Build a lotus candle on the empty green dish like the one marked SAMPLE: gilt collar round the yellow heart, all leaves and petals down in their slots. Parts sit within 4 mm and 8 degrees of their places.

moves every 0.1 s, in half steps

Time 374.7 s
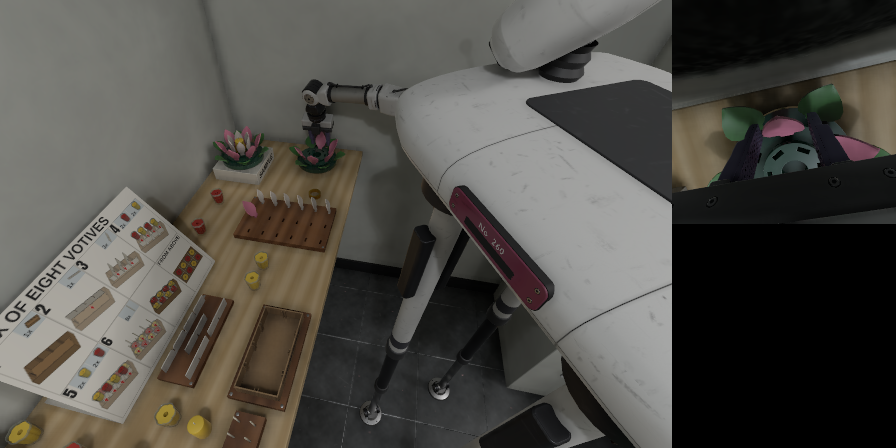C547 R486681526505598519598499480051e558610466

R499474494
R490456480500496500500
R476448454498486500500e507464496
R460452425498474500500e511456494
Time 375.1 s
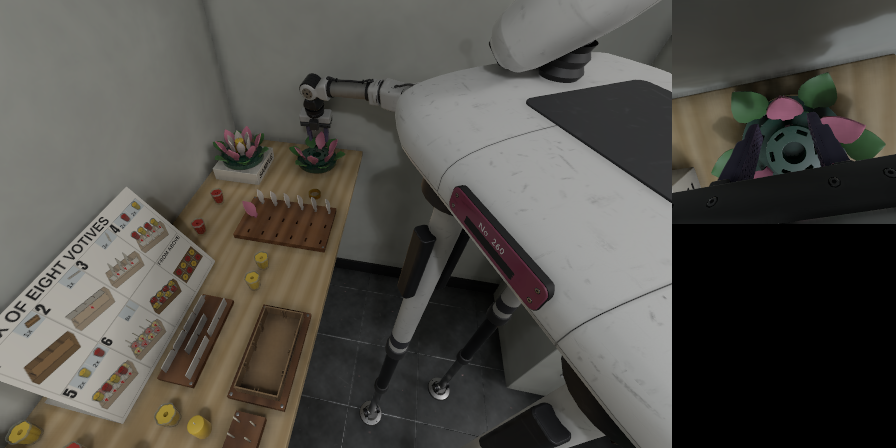C547 R484674521504598519599499484051e560606465

R447462403498462500500
R438474388498450500500
R434482383498444500500
R434488383496438501500e487488497
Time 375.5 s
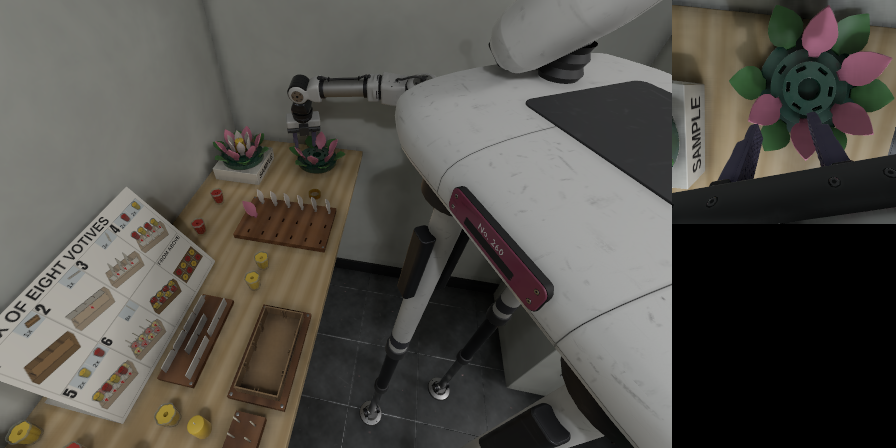C547 R472667499497598519598500518051e561600465

R432492381496434499500e476490495
R432496381496432499500e471502496
R434500381496430499500e462508496
R434502381496432499500e454508493
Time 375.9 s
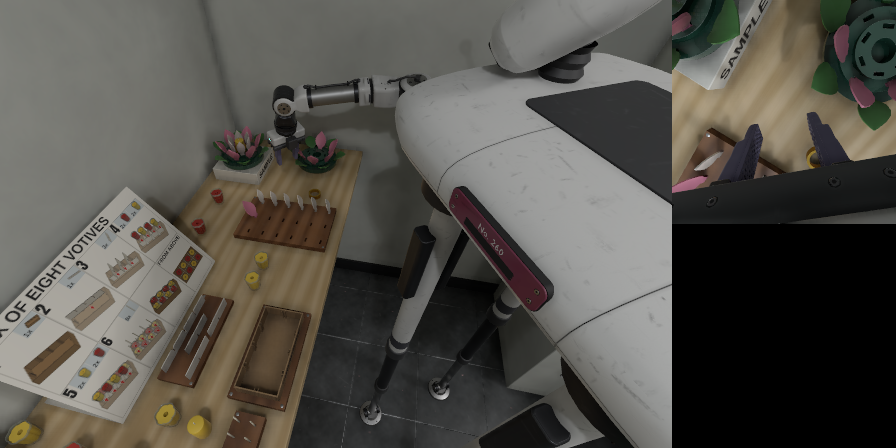C547 R458665474489599513578501562051e555600464

R434504381496434499500e447510491
R434508381498438498500e438512487
R434512383498442498500e431514482
R436518389498450498500
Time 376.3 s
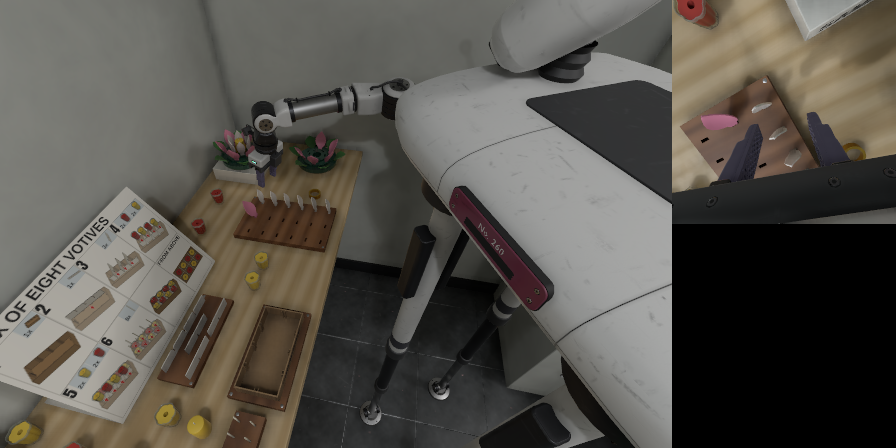C547 R445667449486599505543501590051e542602461

R442526402498460498500
R455532424498472498500
R472534455500484500500
R486528482500492500500
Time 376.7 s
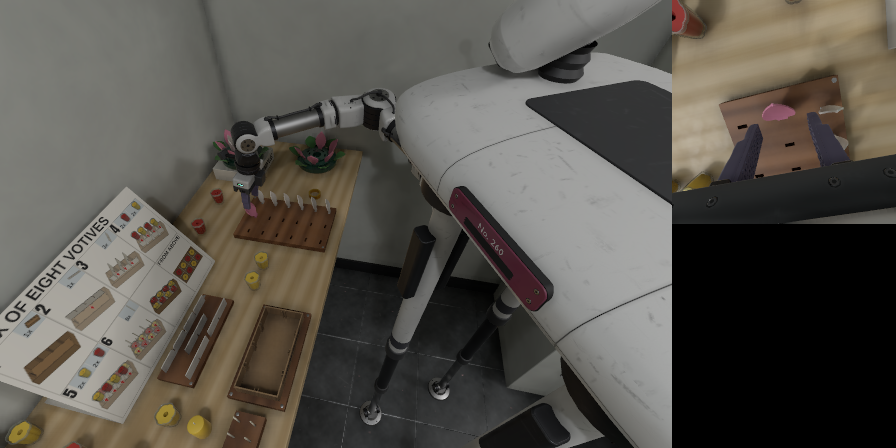C547 R436672434486599501522502597051e530607457

R495514495
R498504500
hold
hold
R500510500e500500500
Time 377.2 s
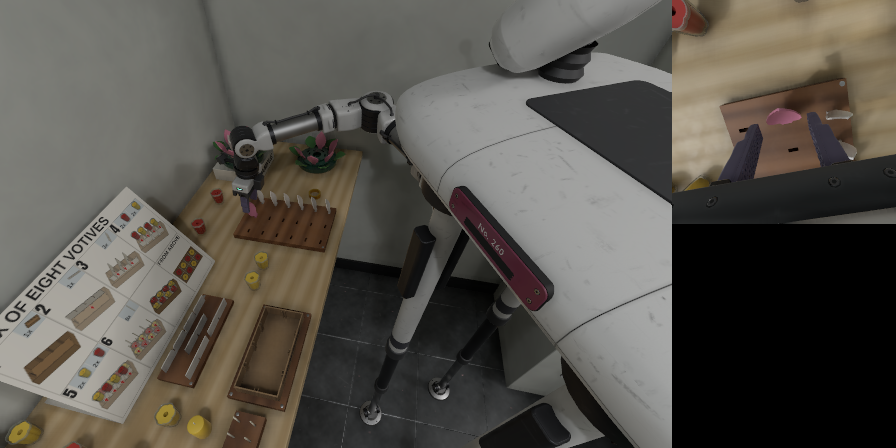C547 R434675432486599501520502598051e529608457

R498522500e500504500
R496528501e496510499
R496528501e496512499
R496524501
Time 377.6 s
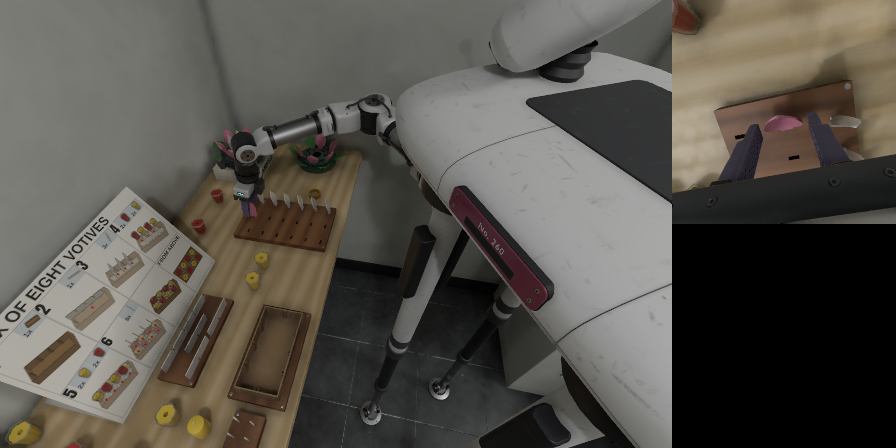C547 R434680433486599501520502598051e528610456

R498518500500500502488
R498510500
hold
hold
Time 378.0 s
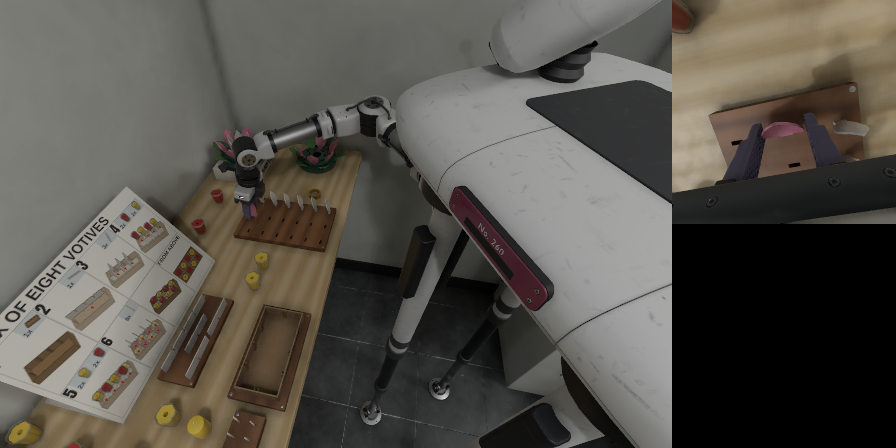C547 R434682433486599501520502598044e528611457

hold
hold
R500496500
R500480500
R503462504
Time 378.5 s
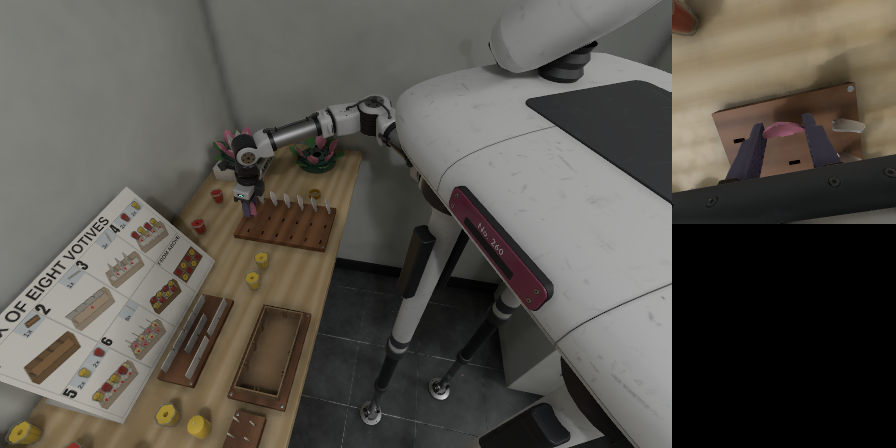C547 R433680433485599501520502598041e528611457

R512446528500504500500
R524436556500508500500e535466513
R539440586502512500500e551464518
R546448603502514502500e559472520
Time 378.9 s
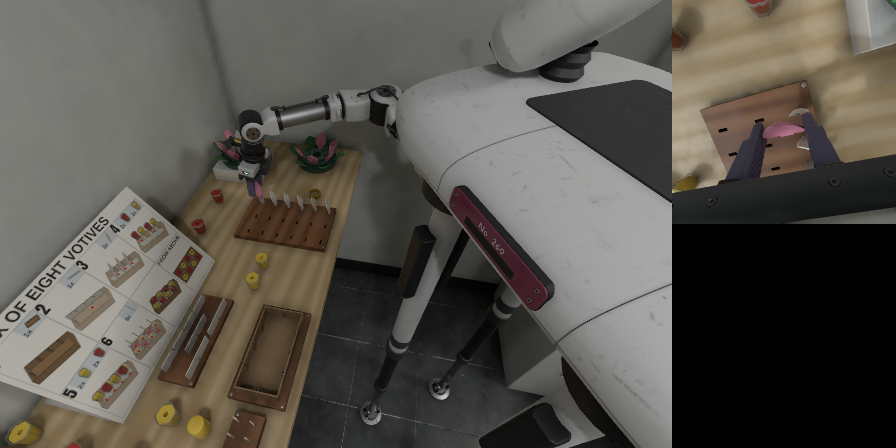C547 R439668446485599503527501596041e535605459

R550458612500518502500e561480520
R551464616500520502500
R551470618502522502500
R552476620502522502500
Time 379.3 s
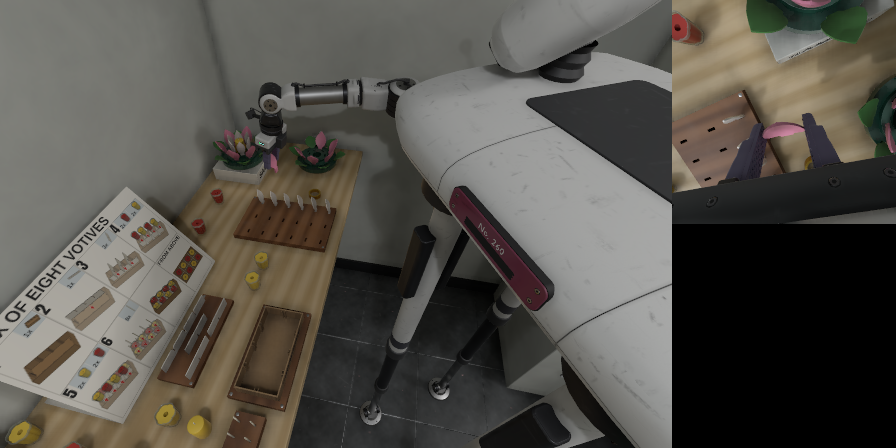C547 R450660470484599506540501591041e548602463

R552482620502522502500e540492508
R554488619502524502500e536494507
R554492619502522502500e530500506
R554500621502522502500e524508505
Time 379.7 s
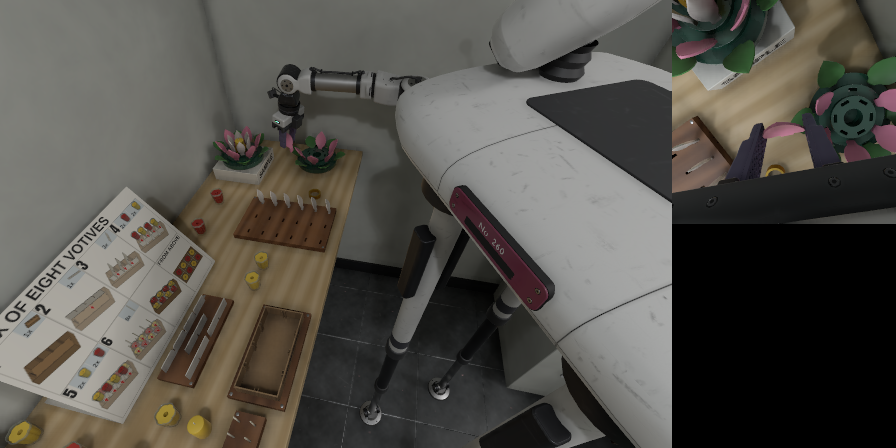C547 R461658496484598509555501584041e556601464

R552516620502520502500e513518505
R551530614502518502500e509522504
R542548593502514502500
R531560571502512500500
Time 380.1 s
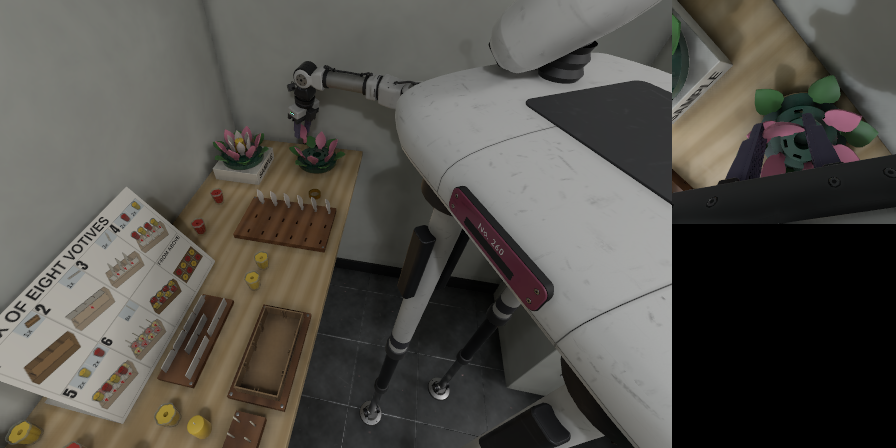C547 R470666517485598512564501576041e558606465

R516560539502508500500
R503546516
R500524502
hold
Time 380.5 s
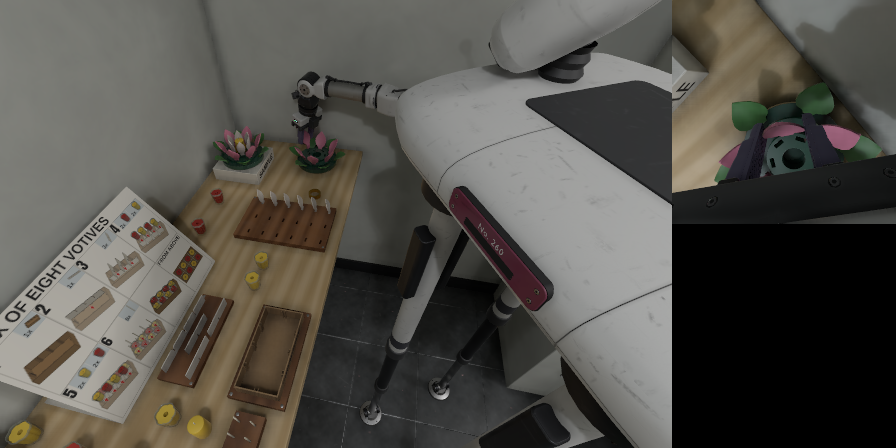C547 R472674521485598513566500575041e557612466

R500500500
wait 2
R498504500
R496508501
R496512501
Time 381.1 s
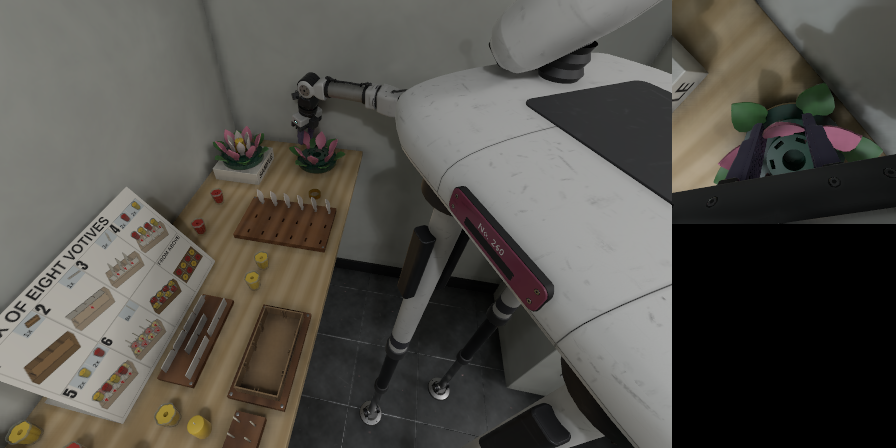C547 R471675521485598513566500575041e557612466

R498510500
R502510502
R502510500
R500512500
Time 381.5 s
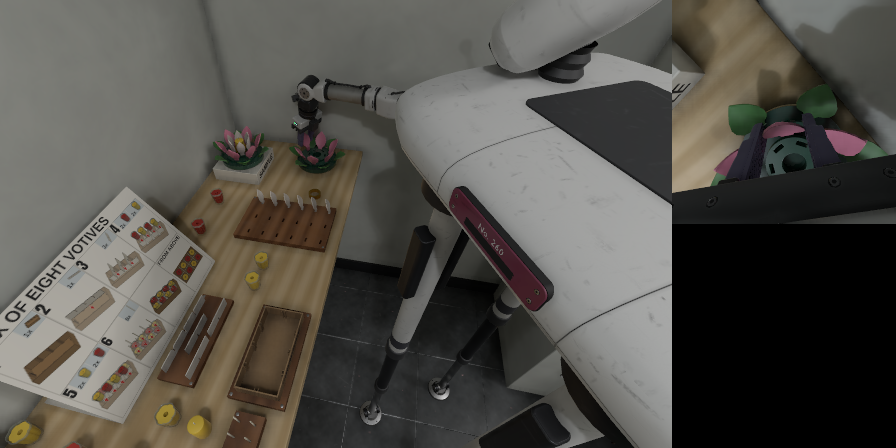C547 R471677521485598513566500575041e557614466

R500512500
R500512500
R500512500
R500512500
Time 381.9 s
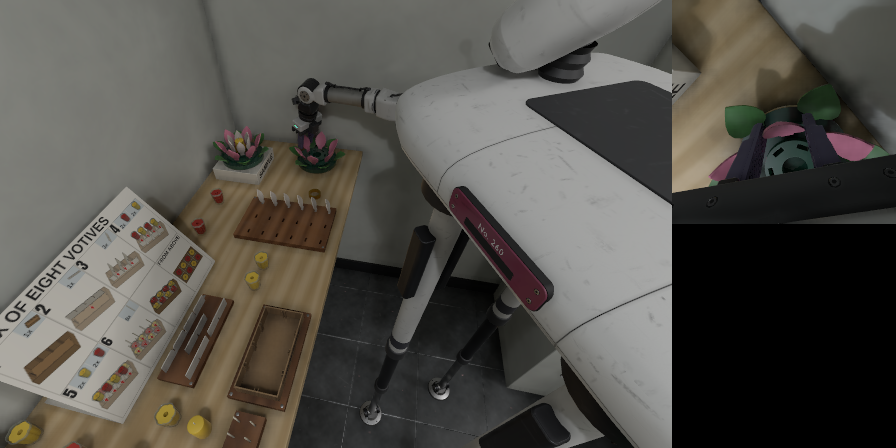C547 R471679521485598513566500575041e557615466

R500510500
hold
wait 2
R500500500500500500510
hold
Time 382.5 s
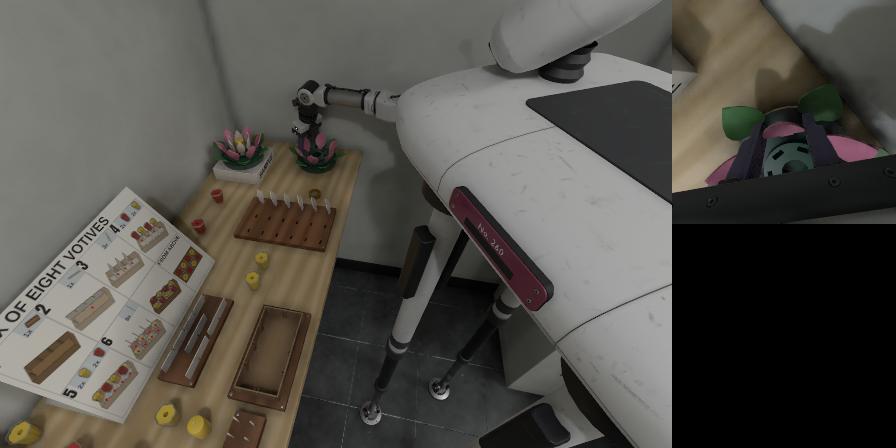C547 R471681521485598513566500575041e557616466

hold
hold
hold
hold
R502488500e502486500
